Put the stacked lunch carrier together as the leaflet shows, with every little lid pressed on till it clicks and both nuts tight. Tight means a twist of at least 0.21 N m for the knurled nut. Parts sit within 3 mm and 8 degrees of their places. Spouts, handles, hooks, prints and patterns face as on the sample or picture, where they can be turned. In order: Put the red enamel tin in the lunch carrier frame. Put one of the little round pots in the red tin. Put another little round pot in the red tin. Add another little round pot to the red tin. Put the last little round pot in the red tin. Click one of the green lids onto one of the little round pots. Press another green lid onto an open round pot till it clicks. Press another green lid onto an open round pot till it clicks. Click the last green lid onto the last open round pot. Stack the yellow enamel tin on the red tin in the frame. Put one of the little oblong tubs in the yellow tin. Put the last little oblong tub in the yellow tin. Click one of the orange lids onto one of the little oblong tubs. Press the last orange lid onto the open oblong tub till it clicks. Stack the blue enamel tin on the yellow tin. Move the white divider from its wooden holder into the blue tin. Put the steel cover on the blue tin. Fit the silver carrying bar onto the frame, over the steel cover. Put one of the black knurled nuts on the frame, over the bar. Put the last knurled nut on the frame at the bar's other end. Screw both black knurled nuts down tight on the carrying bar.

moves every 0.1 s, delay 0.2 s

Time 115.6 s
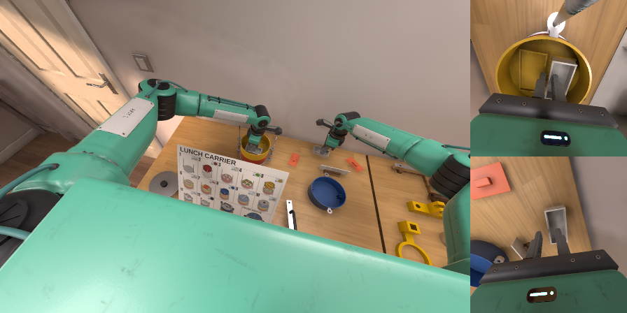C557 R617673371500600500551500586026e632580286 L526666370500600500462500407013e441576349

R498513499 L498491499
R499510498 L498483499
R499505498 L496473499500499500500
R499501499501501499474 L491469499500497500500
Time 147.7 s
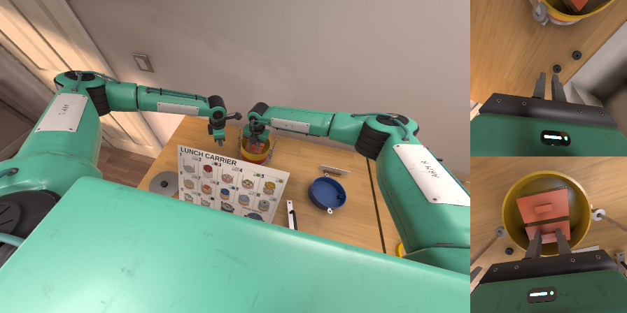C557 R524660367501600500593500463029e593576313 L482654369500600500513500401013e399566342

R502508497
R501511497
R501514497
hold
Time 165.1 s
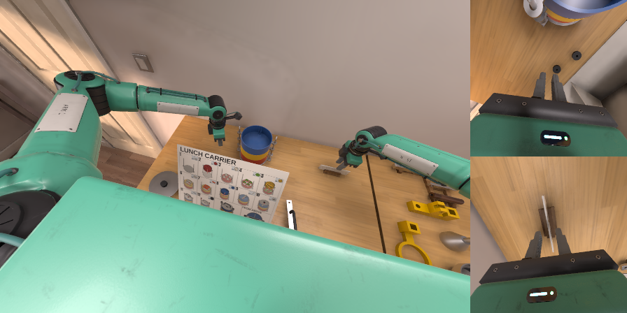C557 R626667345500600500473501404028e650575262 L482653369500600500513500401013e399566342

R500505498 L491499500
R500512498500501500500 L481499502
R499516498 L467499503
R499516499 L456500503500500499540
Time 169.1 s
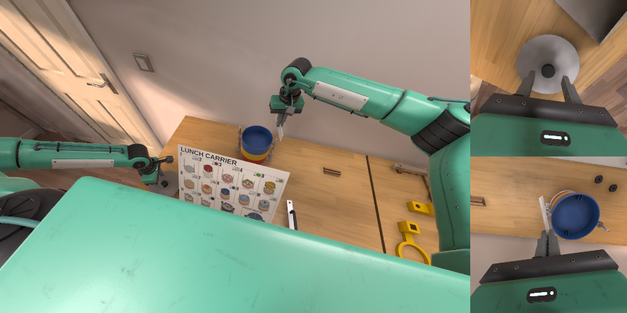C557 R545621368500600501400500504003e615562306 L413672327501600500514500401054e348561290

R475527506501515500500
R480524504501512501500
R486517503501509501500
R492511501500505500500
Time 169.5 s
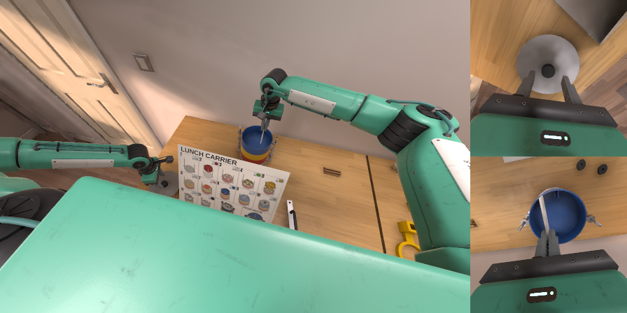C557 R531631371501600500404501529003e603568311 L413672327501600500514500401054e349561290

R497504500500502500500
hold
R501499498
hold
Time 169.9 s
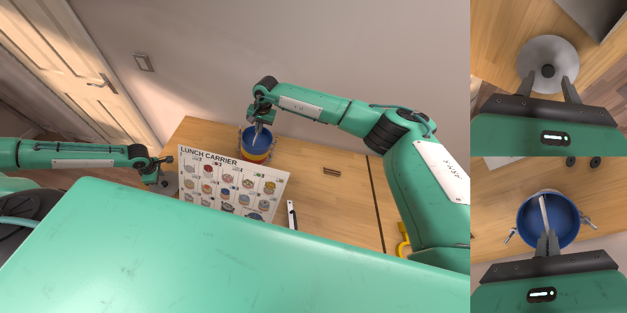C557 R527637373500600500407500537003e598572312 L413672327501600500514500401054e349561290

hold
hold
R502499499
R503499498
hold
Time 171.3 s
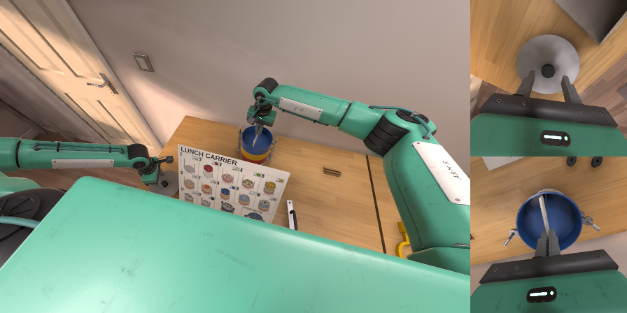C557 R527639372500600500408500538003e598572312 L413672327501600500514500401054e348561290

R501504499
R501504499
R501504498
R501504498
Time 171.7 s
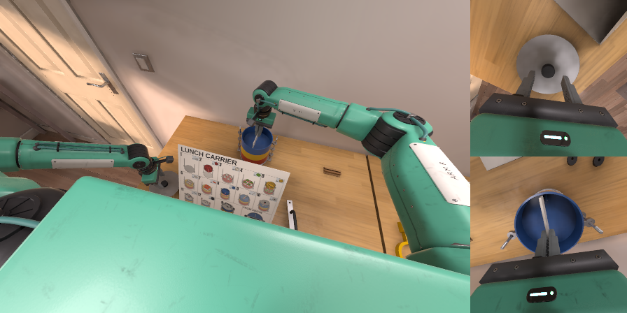C557 R527641372500600500408500538003e598574312 L413672327501600500514500401054e349561290

R501505498
R501505499
R501504498
R501503498
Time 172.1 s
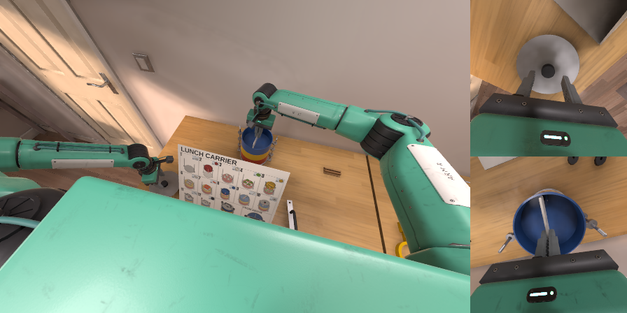C557 R527644372500600500408500538003e598575312 L413672327501600500514500401054e348561290

R500501499
R500501499
R499501499
R498501500
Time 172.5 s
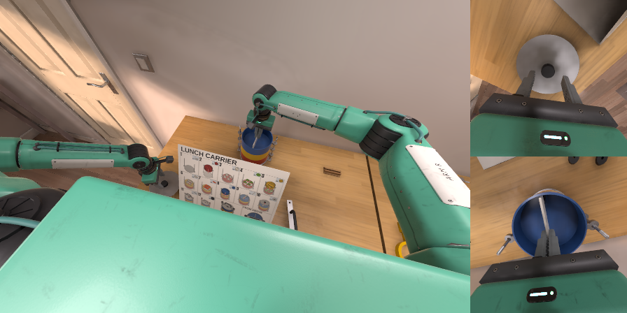C557 R527645373500600500408500538003e597576312 L413672327501600500514500401054e348561290

hold
R499501499
R499500499500500501500
R499500498
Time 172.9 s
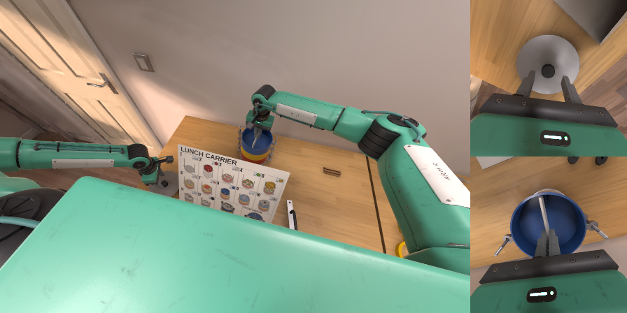C557 R527645373500600500407500538003e596576312 L413672327501600500514500401054e348561290

R500502498
R501503498
R502504499
R503504499
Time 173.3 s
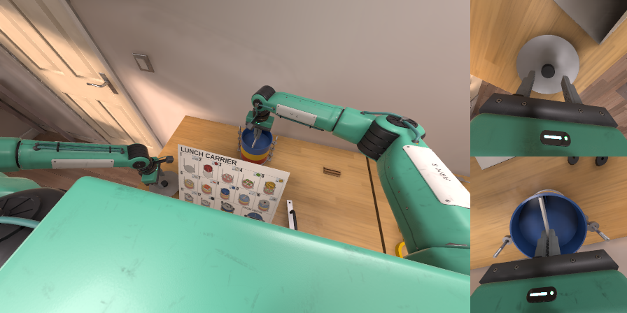C557 R526646373500600500407500538003e596576312 L413672327501600500514500401054e348561290

R503504498
R502504498
R501505498
R501505498
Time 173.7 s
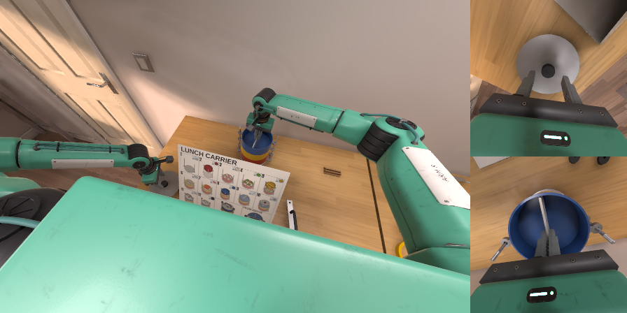C557 R527648372499600500407499538003e597578311 L413672327501600500514500401054e348561290

R501505499
R501504499
R501503498
hold
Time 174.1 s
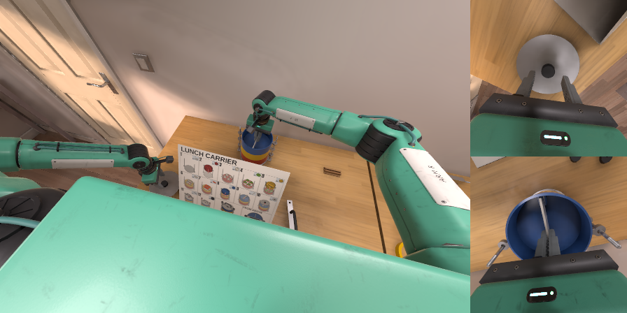C557 R527651373500600500407500538003e597579311 L413672327501600500514500401054e349561290

hold
R501499499500500500500
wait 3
R501499498500500500513 L500504499
L500511500
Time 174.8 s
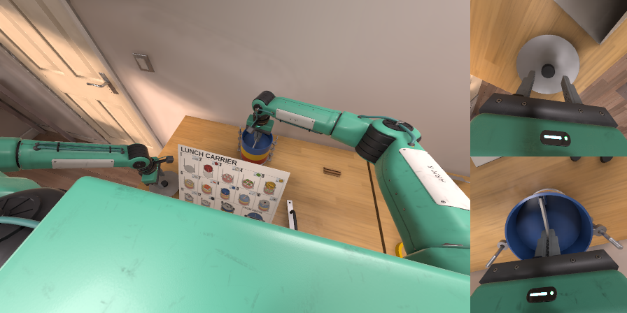C557 R527651373500600501407500538003e596579311 L413672327501600500514500401054e349561290

L500516500
R500498499 L500516499
R500493499 L501514499
R500486498 L501510499
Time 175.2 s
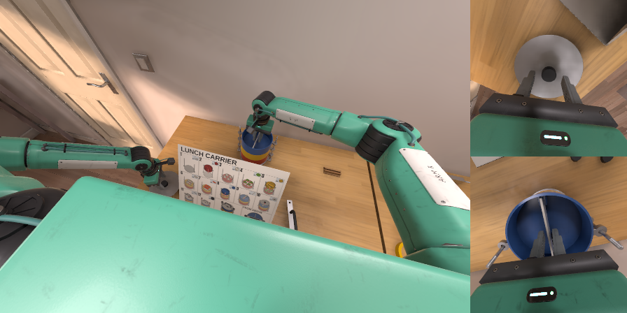C557 R527651373500600500407500538016e596579311 L413678327501600500513500401054e350563292

R503477497500499500500
R508470495500497500500 L500500498500500501460
R518467490500492500500 L500499499500500501460
R528468485500488500500 L501499499500500500460
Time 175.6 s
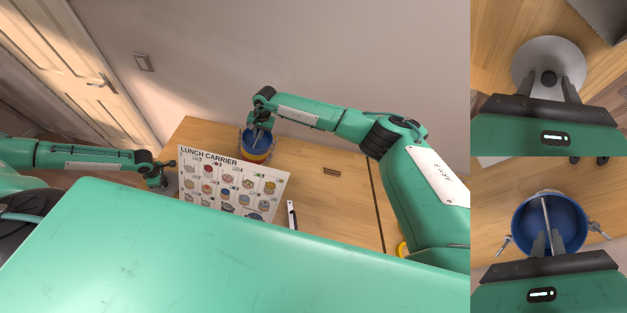C557 R528644372500600500407500537016e598576311 L413682327500600500514500401054e351565295

R535468482500485500500 L501499499500500500469
R536470480499484500500
R538473480500484500500
R540477479500483500500 L501498499
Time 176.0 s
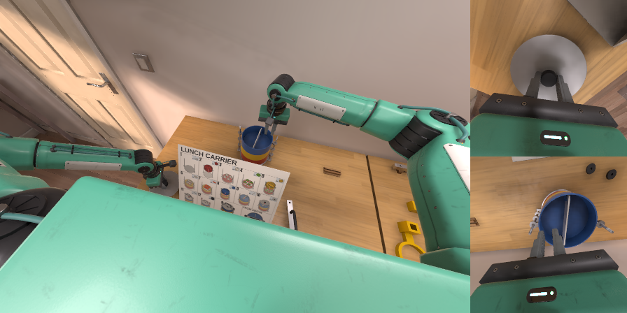C557 R540630366500600501402500519016e610569307 L413682327500600500514500401031e351565295

R542484478499483500500 L501491499
R544491477499484500500 L502484501
R544497477500485500500 L506481509501498500500
R542502478500486500500 L512481518501495500500
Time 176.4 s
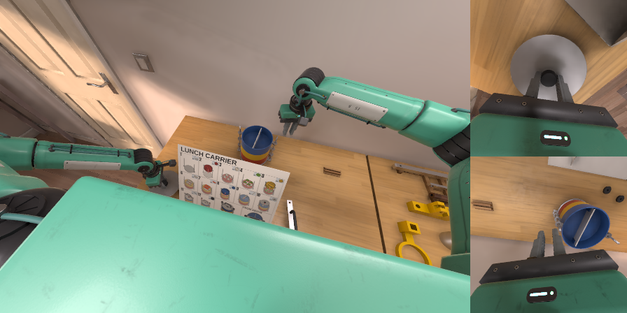C557 R557622357500600501400500494016e626563297 L413680327500600500513500401031e351565294

R535504482500488500500 L520482530500492500500
R528505485500491500500 L526482539500490500500
R519504490500494500500 L530482540500490500500e520503534
R513502493499496500500 L532479538500490500500
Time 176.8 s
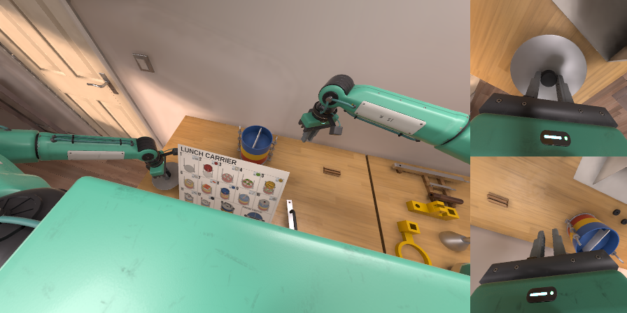C557 R573623350500600501403500474016e638563285 L419672338500600500522500402031e352564298

R507500495 L535476534501490500500
R502500497500499500500 L537474529501491500500
R500499498 L538472525500492500500
L539470522500493500500
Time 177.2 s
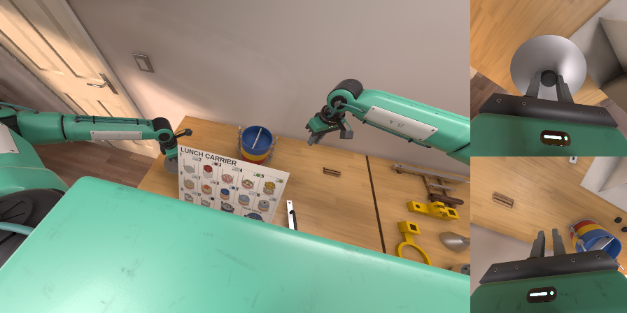C557 R577624347500600500405500469016e642563279 L433663353500600500537500407031e360565310

L541469517500493500500e526494529
L543466514501493500500e528491529
L543466511500494500500
L542468509500494500500
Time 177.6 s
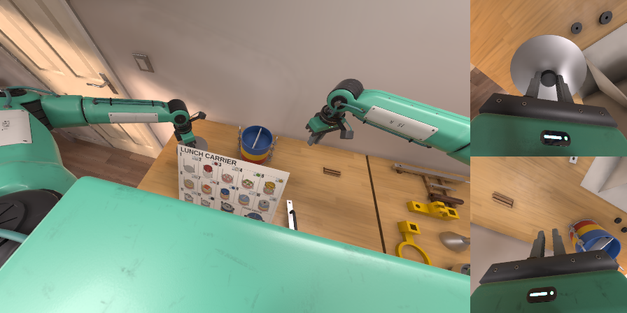C557 R577624347500600500405500469016e642563279 L451650363500600500547500412031e370564322

L543468508500492500500
L544469508500491500500
L546471509501490500500e539492525
L548474508501488500500e541490524
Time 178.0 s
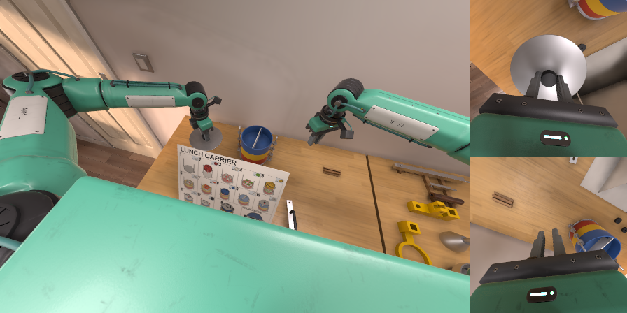C557 R577624347500600500405500469016e642563279 L469637367500600500556500417031e382561333

L549478507500486500500
L551482505500485499500
L552489504501484499500
L553495503500484500500e551502516
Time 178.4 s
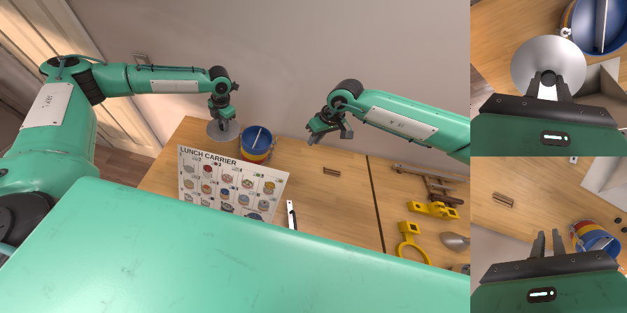C557 R577624347500600500405500469016e642563279 L490627371499600500571500430031e399558343

L552502501500484500500e552504513
L550505500501485500500e551504510
L542507499501488499500
L533507499500490499500
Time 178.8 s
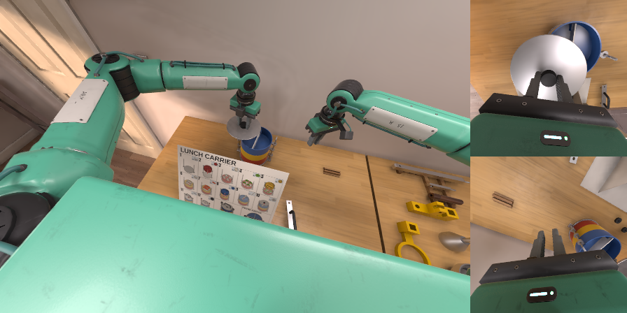C557 R577625347500600500405500469016e642563279 L512627372500600500586500449031e420559349

L522504499500493499500
L514503498501496500500
L506500499501498500500
hold
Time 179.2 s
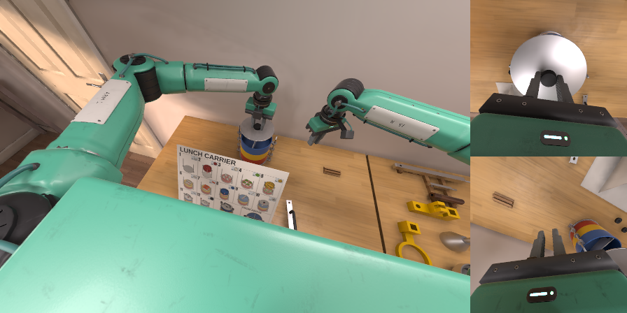C557 R577624346500600501405500469016e641563279 L526629372500600500592500460031e434560351

hold
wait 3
R498499499 L498499499
L497499499
R498499499
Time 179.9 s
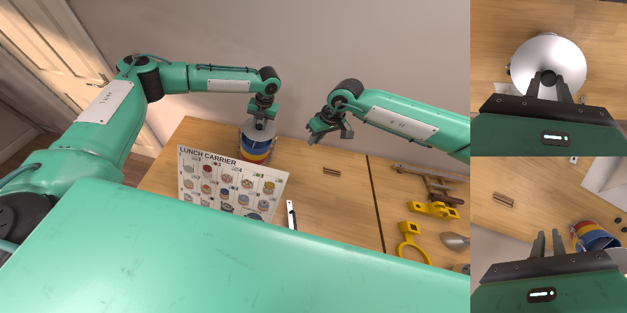C557 R577624347500600501405500469016e642563279 L527629372500600500592500461031e436561351

hold
L499498499
L499499499
L499503499499500500500
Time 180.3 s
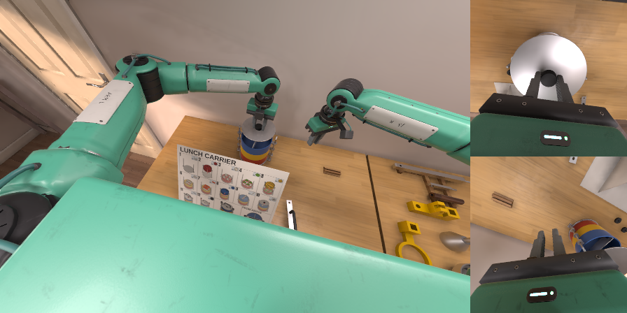C557 R577624347500600501405500469016e642563279 L526629372500600500592500461031e436561351

L498509498
L498516498
L499520499
L499520499e505510499
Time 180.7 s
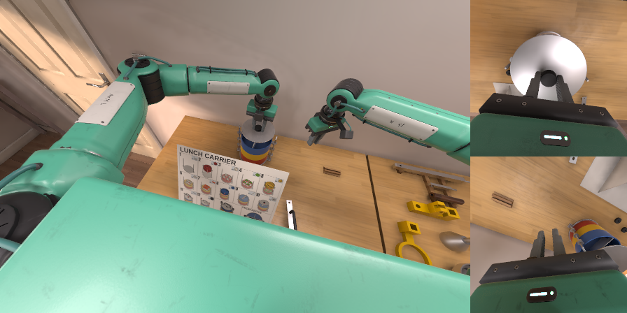C557 R577624347500600501405500469016e641563279 L526632372500600499592500461031e436562351

L499516499e504507499
L499511499e506506500
L499507498
L499505499
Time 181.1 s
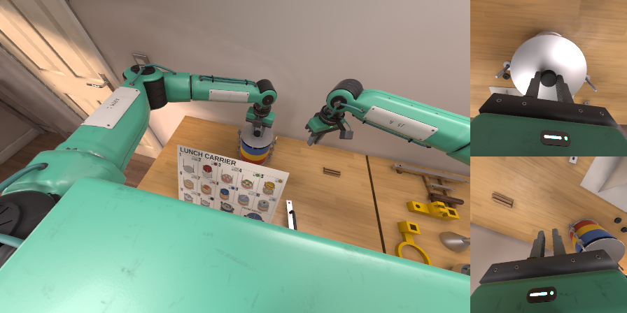C557 R577624347500600501405500469016e641563279 L526641372500600499592500461031e437566351

L499505499
hold
hold
hold
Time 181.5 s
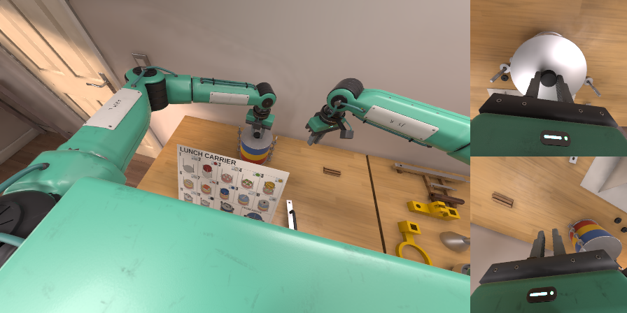C557 R577624347500600501405500469016e642563279 L526643372500600499592500461031e437568351

R506499500e501497499 L499499499500500501510
R515499501
R527499503
R537499505 L499499499
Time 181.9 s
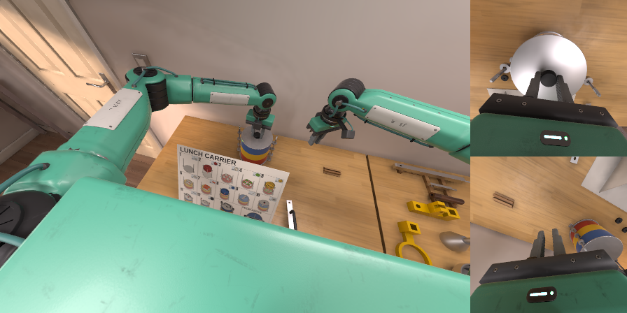C557 R579624347500600501405500469016e642562279 L526643372499600499592500461031e438568351

R544499506 L499492499
R544499506 L500484497
R538499504 L507480487500499500500
R531498503 L515482474500498500500
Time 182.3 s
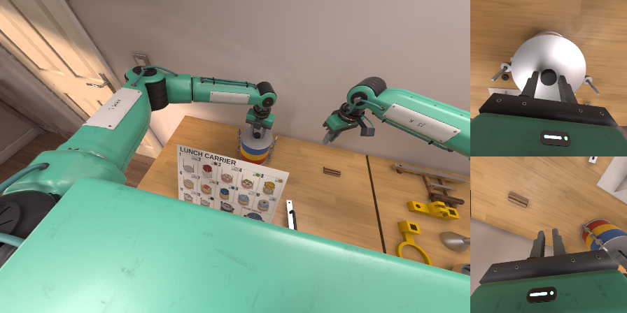C557 R595624349500600500405500469016e646562272 L526641372499600499592500461041e438567351

R521498502 L523487462500497500500
R513499502 L527493456500496500495e525497500
R506499501e499498501 L530495452500496500500e529498499
L529495453500496500500
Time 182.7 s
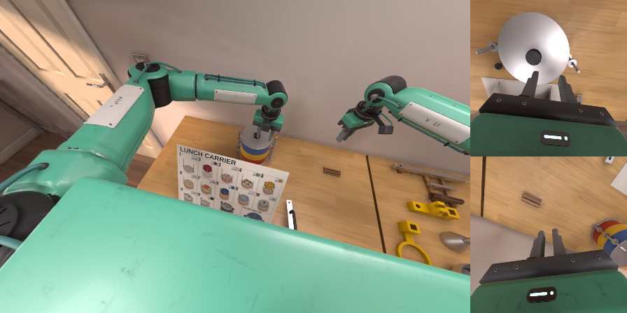C557 R608624351500600500405500469016e649561267 L534635360499600499594500465041e441565351

L529496452500496499500
L528496453500496499500
L528495453500496500500
L528496454500496500500e538502491
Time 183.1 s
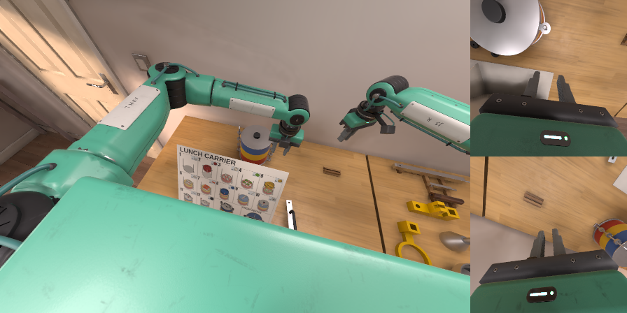C557 R609624351500600500405500469016e649561267 L547634340500600500596500471036e454565350

L528498452500496500500e539502489
L526500451500495499500e536505488
L520507450500495499500e533509487
L514514450500496500500
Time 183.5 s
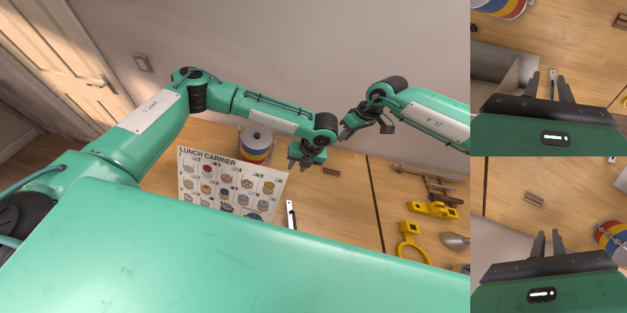C557 R609624351500600500405500469016e649561267 L560633320499600500597501477036e469566347

L506522452500496500500
L499529455500495499500
L493534460500495499500
L488535464500496500500e508522490
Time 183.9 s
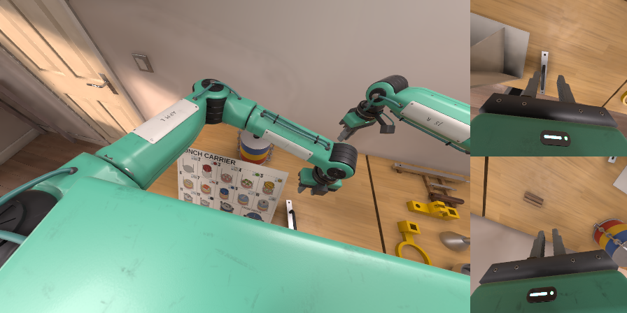C557 R609624352500600501405500469016e649561267 L565641299499600500599501484036e482571341

L488532471500497500500
L490526476500498500500
L492518483
L494512488500499499500
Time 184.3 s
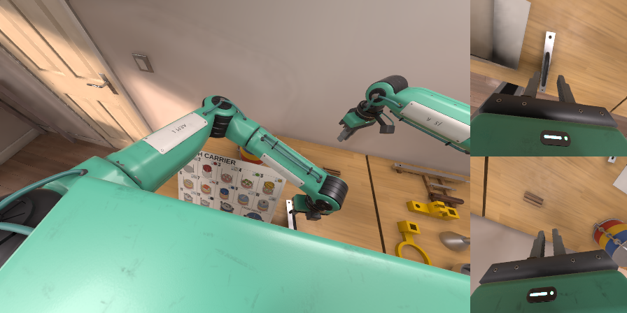C557 R609624352500600501405500469016e649561268 L561655285500600500599500489036e486581336

L496505495
L497501498
hold
hold
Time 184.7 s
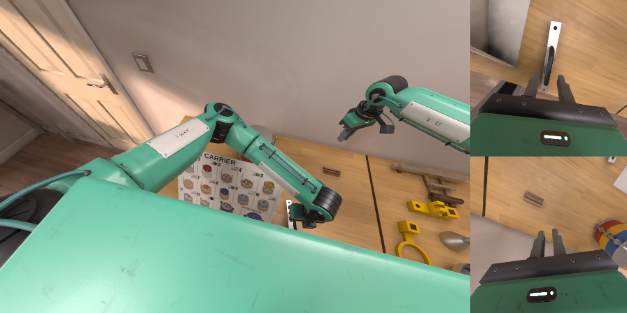C557 R609624352500600500405500469016e649561268 L559660281500600500600500491036e486585335

L499506499
L500513499500499501500
L499517499
L499518499
L499516499e500506497
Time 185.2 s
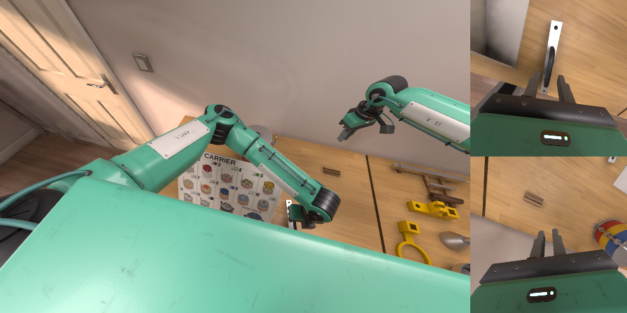C557 R609624352500600500405500469016e649561268 L559663281500600500600500491036e486587334

L499512500
L498506499
L499502499
hold
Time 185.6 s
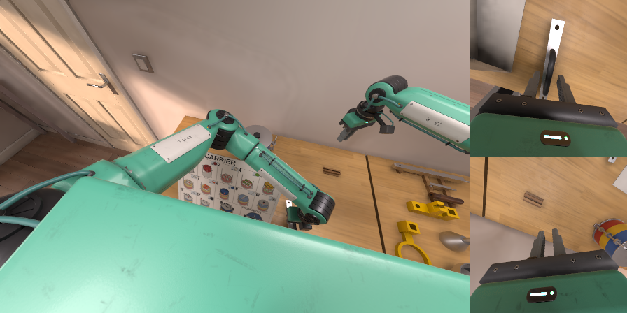C557 R609624352500600501405500469016e649561268 L559670281499600500600501491036e487590332

L499499499
L499499499500500499464
hold
hold
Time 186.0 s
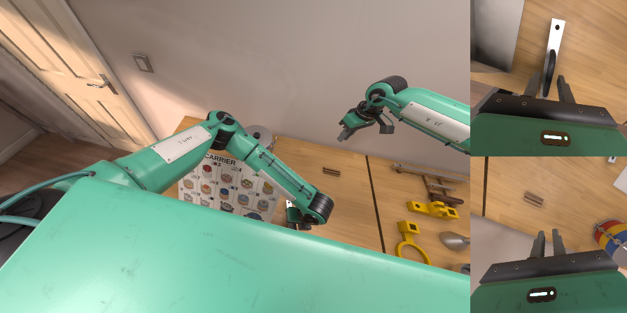C557 R609624352500600500405500469016e649561268 L559671281499600500600501491036e487590332

hold
L498498499
L498491499
L499483500
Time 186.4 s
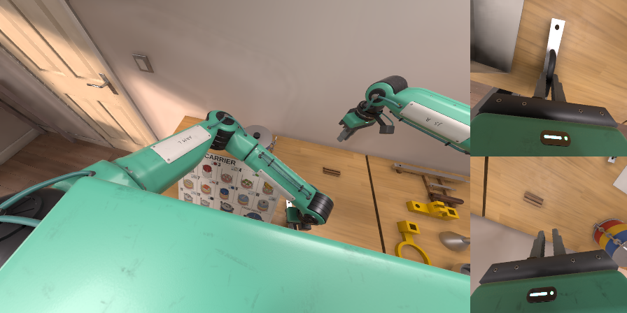C557 R609624352500600500405500469016e649561268 L560671281500600500600500491011e486591332

L501475504500497500500
L503468510500493500500
L506460518500489500500e497479510
L508455523500486500500e497474511
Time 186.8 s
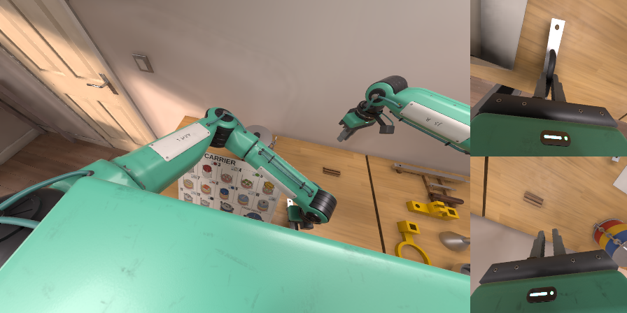C557 R609624352500600501405500469016e649561268 L560665282500600500600500493011e486588334

L509453526500484500500
L508453527500484500500
L506454529501483500500
L502457532501483500500
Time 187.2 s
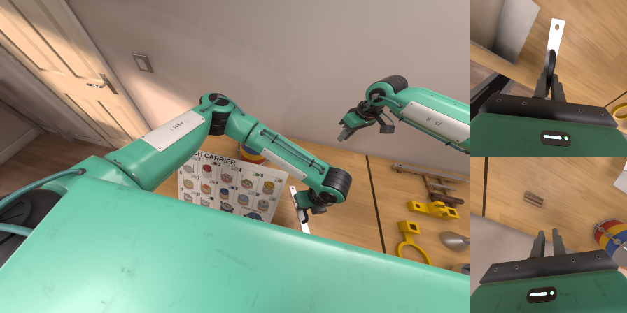C557 R609624352500600500405500469016e649561267 L563647291500600500599500513011e484578338

L495462537500482500500
L488469541500481500500e476484513
L480478544500481500500e470485514
L474486544500483500500
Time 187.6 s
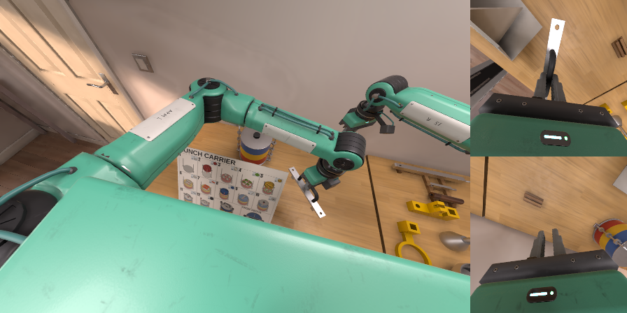C557 R609624352500600501405500469016e649561268 L564629305500600500593500538011e479570342

L470493544501484500500
L468497543501484500500
L468499543500484500500
L468499543500485500500
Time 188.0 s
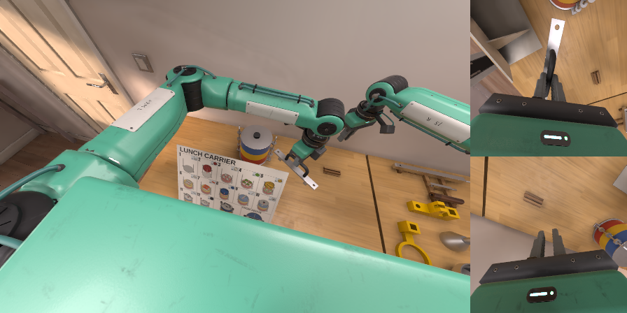C557 R609624351500600500405500469016e649561267 L555622324500600500579500561011e464565348

L467499544500485500500
L467499543500485500500e468497503
L468499543500485500500e471495502
L470499541501485500500
